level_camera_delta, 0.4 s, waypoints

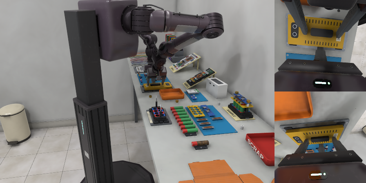R 98 499 1310, -6 87 49, -99 -1 -10, 82. L 91 523 1368, 4 96 -28, -99 0 -12, 0. Base. Camera 1391, -1 39 92, 100 3 0

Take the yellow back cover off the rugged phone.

R501497498500500499471 L500503476493502499500 B500500500
